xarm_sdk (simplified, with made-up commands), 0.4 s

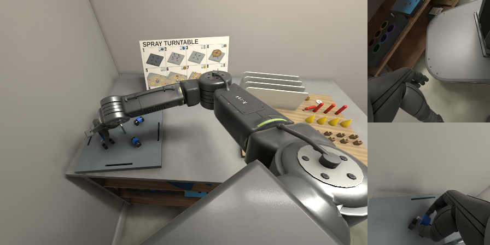R 530 58 904, -8 25 -97, 96 29 -1, 12, tips 13 22 104, 13 55 105, 5 38 53, -8 36 47, -18 35 42. L 110 258 432, -30 35 -89, -57 68 46, 81, tips 13 10 103, 18 -89 104, 3 -90 105, -11 -90 102, -24 -88 86. Base. Head -32 52. Camera 117 -39 1374, 52 -33 -79, -53 -85 0
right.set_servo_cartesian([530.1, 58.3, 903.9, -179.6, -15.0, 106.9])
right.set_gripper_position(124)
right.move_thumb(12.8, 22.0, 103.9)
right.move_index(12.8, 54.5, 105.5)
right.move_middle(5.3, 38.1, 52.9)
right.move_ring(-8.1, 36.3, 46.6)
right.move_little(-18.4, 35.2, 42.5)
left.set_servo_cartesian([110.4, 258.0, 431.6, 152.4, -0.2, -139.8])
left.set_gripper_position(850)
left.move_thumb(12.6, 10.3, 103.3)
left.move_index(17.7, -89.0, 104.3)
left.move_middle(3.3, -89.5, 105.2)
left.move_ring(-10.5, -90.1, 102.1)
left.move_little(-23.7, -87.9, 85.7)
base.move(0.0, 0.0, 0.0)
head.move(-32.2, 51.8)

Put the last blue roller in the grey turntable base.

right.set_servo_cartesian([529.3, 59.2, 894.4, -179.5, -15.0, 107.4])
right.set_gripper_position(0)
right.move_thumb(13.9, 32.2, 101.4)
right.move_index(14.5, 42.9, 102.2)
right.move_middle(5.3, 38.2, 53.0)
right.move_ring(-8.2, 36.4, 46.4)
right.move_little(-18.1, 35.2, 42.5)
left.set_servo_cartesian([110.3, 257.8, 431.7, 152.3, -0.2, -139.8])
base.move(0.0, -0.1, 0.0)
